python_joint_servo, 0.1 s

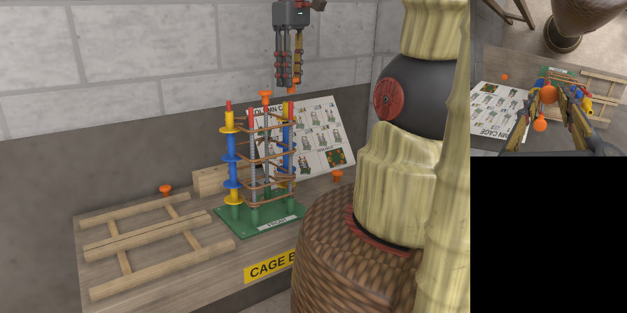R joints 39 -9 25 104 0 60 -29, 379 -282 411, 0 0 -100, 17 98 0, 39. Torso joints 224. Base. Camera -25 481 518, 58 -74 -35, -80 -60 -5
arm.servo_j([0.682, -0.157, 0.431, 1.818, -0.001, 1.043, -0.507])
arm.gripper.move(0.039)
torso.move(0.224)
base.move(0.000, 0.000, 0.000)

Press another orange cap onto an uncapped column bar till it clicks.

arm.servo_j([0.681, -0.153, 0.442, 1.825, -0.002, 1.021, -0.507])
arm.gripper.move(0.029)
